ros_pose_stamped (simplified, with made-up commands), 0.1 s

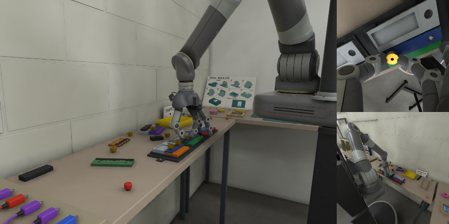R 372 256 852, -2 -5 -100, -27 -96 5, 16, tips 0 -22 175, 30 94 176, 0 17 177, -30 94 176. Base. Camera -129 963 1085, 64 -75 -17, -76 -65 1
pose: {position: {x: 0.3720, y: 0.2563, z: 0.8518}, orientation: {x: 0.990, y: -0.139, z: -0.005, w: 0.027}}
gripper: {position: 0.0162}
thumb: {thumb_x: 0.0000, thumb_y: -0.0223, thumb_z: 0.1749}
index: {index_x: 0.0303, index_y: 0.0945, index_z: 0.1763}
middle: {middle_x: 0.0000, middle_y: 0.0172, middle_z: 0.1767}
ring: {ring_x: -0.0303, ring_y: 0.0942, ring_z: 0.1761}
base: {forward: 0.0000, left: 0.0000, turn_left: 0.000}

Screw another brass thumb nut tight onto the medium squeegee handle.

pose: {position: {x: 0.3721, y: 0.2555, z: 0.8526}, orientation: {x: 0.976, y: -0.216, z: -0.007, w: 0.026}}
gripper: {position: 0.0013}
thumb: {thumb_x: 0.0000, thumb_y: 0.0051, thumb_z: 0.1620}
index: {index_x: 0.0303, index_y: 0.0943, index_z: 0.1764}
middle: {middle_x: 0.0000, middle_y: -0.0199, middle_z: 0.1557}
ring: {ring_x: -0.0303, ring_y: 0.0943, ring_z: 0.1761}
